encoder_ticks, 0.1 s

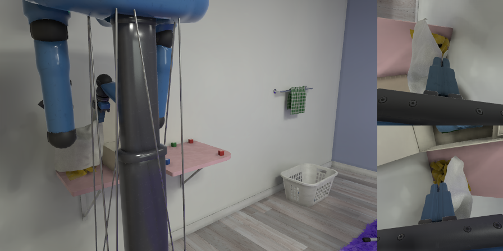R joints -32 2 128 -13 -107 -66, 445 -48 300, 43 1 -90, -90 -1 -43, 2. L joints -16 -4 134 -7 -106 -77, 443 142 300, 43 1 -90, 90 1 43, 2. Torso joints 824. Base. Camera -955 408 556, 79 -58 -21, -60 -80 -1
1689,2068,3505,1898,829,1301,2,1868,2003,3578,1963,844,1173,2,824,0,0,2048

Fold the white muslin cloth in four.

1692,2077,3545,1874,829,1278,3,1862,2018,3613,1945,843,1166,3,824,0,0,2048
